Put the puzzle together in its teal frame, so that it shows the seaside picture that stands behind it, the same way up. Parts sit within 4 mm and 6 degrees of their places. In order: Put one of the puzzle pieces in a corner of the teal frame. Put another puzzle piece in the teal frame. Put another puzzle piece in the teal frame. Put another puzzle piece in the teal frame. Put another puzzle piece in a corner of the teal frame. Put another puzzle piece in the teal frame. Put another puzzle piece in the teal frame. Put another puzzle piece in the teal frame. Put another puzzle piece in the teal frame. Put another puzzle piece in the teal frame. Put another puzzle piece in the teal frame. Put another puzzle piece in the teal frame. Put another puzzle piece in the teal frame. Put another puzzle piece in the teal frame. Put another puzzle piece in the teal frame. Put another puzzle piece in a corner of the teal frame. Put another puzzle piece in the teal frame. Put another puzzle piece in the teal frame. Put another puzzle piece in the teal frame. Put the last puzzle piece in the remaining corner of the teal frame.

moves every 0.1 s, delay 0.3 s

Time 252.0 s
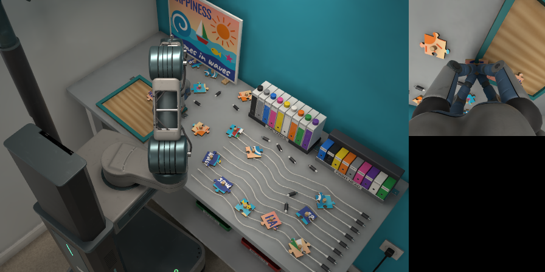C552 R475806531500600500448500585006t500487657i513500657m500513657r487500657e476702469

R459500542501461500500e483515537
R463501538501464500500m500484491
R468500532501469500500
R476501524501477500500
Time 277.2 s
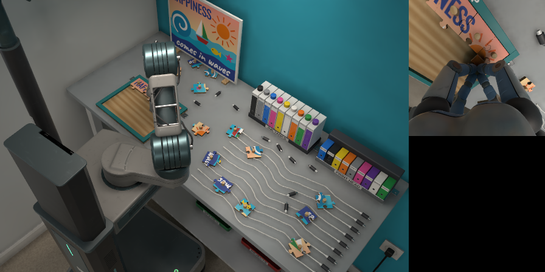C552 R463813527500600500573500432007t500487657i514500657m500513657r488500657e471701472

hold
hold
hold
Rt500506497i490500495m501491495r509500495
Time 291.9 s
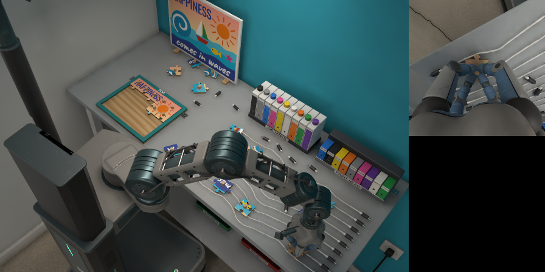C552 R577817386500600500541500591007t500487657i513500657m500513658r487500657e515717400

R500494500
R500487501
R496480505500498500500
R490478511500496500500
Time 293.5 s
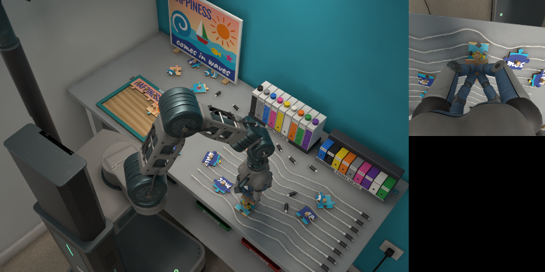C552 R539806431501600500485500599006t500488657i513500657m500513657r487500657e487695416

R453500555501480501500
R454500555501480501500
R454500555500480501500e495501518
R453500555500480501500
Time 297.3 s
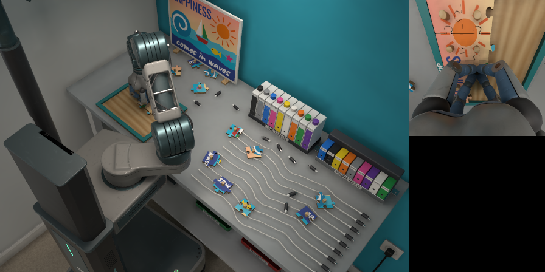C552 R444815545500600500400500498006t500488657i513500657m500513657r487500657e463707491

Rt500501500i498500499m500498499r502500499
Rt500499500i502500500m500502500r498500500
Rt500496500i503500500m500504500r496500500
Ri503500500
R500500500
Rt500499500i501500500
hold
R500498500t500497500i503500500m500503500r497500500
R500494500t500496500
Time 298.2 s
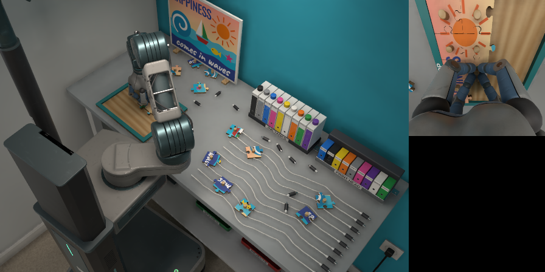C552 R444815545500600500400500498014t500484657i517500657m500517657r483500657e463707491

R501489502m500503500r497500500
R504486507500497500500i502500500
R509485515500494500500
R515486527500489500500
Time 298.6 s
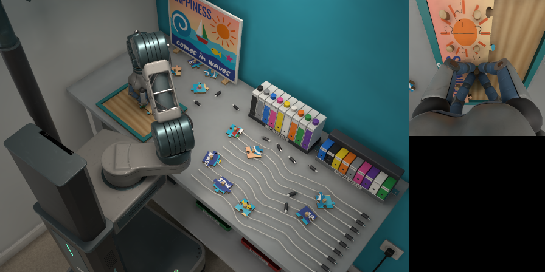C552 R444814545500600500400500498019t500481657i519500657m500519657r481500657e463707490

R522489540500484500500
R529495552500480500500
R533499560500477500500e511526541
R534500563500475500500e510529546
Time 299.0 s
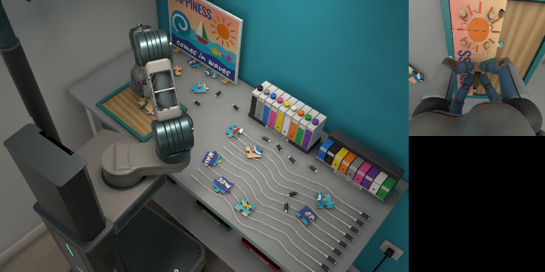C552 R448808551500600500401500489022t500480657i520500657m500520657r480500657e465706492

R533501560500476500500e509528546
R528501553501479500500e507525540
R523501542501483500500e505521533
R516505528501489500500e503517523
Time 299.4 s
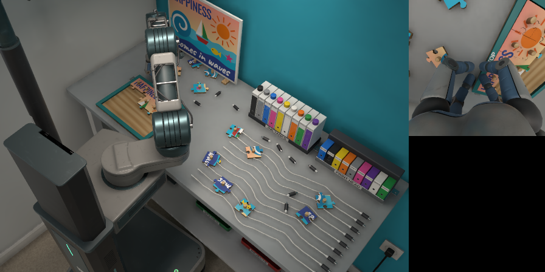C552 R462807575500600499409499458022t500480657i520500657m500520657r480500657e470715509

R509508517501494499500e500512513
R504505508501497499500e499506505
Re500503500
R499500500501500500500
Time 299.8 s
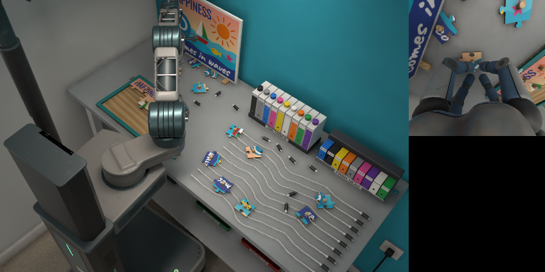C552 R472808593499600499422498437022t500480657i520500657m500520657r480500657e473725524

hold
hold
R501505500
R501512500t500501500i499500500m500499500r501500500
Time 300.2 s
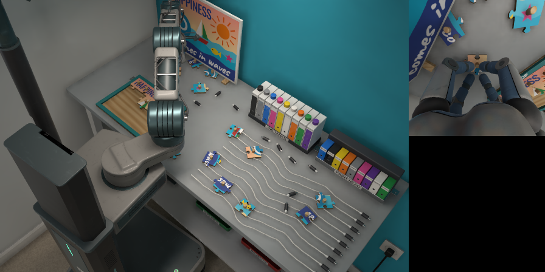C552 R473809595500600500424500435022t500480657i520500657m500520657r480500657e473727525

R500516500t500502499i497500499m500496499r504500499
R500516500t500501500i500500501m500499500r501500500
R500512500t500502499i498500499m500497499r502500499
R500508500t500500501i500500501m500500501r500500501
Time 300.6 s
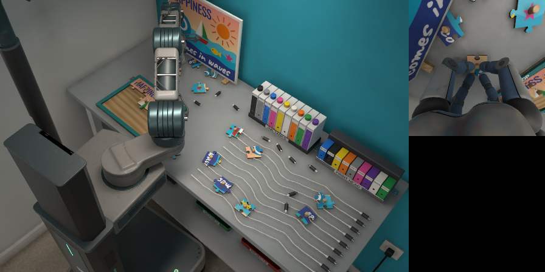C552 R473811595500600500424500435022t500480657i520500657m500520657r480500657e473727525

R500504500t500504501i496500501m500496501r503500501
Ri496500501r503500501
Rt500505500i498500500m500495500r505500500
Rt500506500i501500500m500494500r505500500
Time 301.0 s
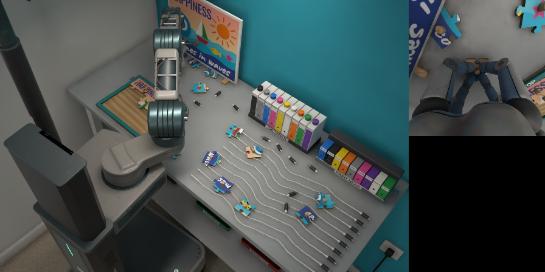C552 R473817595500600500424500435017t500482657i519500657m500518657r482500657e473730526

Rt500506500m500499500r505500500
R500501500t500502499i499500499m500498499r501500499
Rt500505496i492500496m500492495r507500496
Rt500508495i486500494m500485492r512500493
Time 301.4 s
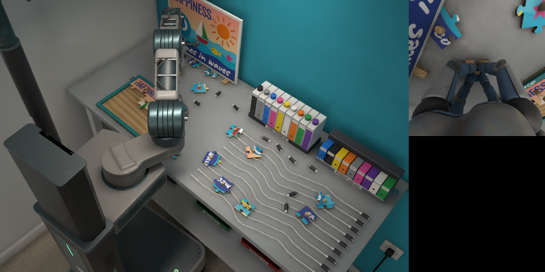C552 R473817595500600500424500435009t500486658i516500658m500514658r486500658e473730526

Rt500511494i485500492m500482490r515500491
Ri487500494m500483491
Rm500484492
Rt500510495
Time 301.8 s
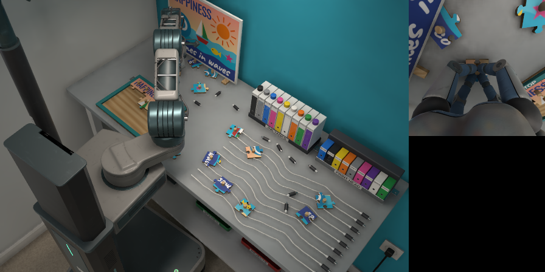C552 R473817595500600500424500435007t500487657i514500656m500514657r487500657e473730526

Ri487500493r514500492
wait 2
R500494500
R499487499
R496480495500502500500
R491478489500505500500
R481481480500510500500
R472486470500515500500
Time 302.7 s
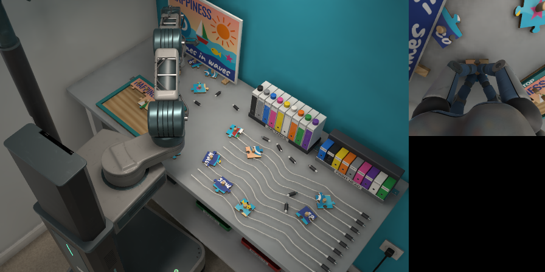C552 R473814595500600500424500435006t500488657i514500657m500513658r488500657e473728525

R463492459500520500500
R457497452500523500500
R453499449499524500500e484480464
R454500449499524500500e484484465
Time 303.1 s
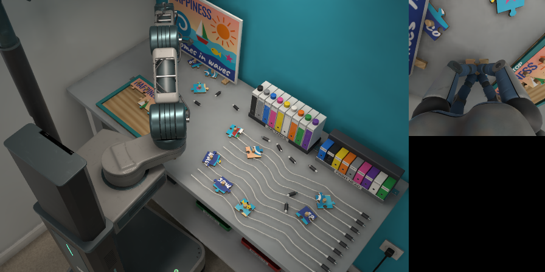C552 R465807587500600500416500446006t500488657i514500657m500513658r488500657e470720518

R460500455499522501500
R467500463499518501500m499484491
R476504475499512501500
R485507485499507500500
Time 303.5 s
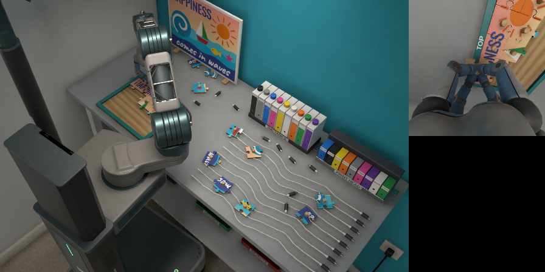C552 R446806566501600501403501477006t500488657i514500657m500513658r488500657e463711503

R494509493499503500500
R498509498
R500509500
R500507501500500501500
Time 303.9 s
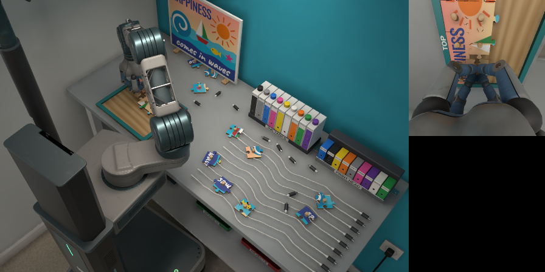C552 R436808555500600501400500497006t500488657i514500657m500513658r488500657e459708496

R500504501m499484491r513501493
Ri487501493m499484491r513501493
Ri487501493m499484491r513501493
Ri487501493m499484491r514501493
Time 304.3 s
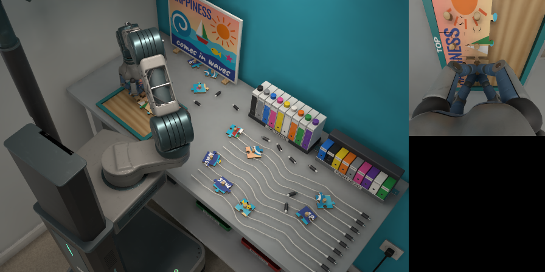C552 R435811555500600500400500497006t500488657i514500657m500513658r488500657e459709497

Ri487501493m498484491r514501493
Ri487501493m498484491r514501493
Ri487501493m498484491r514501492
R501502499i487501493m498484491r514501492
R502504499i487501493m498484491r514501492
R502505499i487501493m498484491r514501492
R501505500i487501493m498484491r513501492
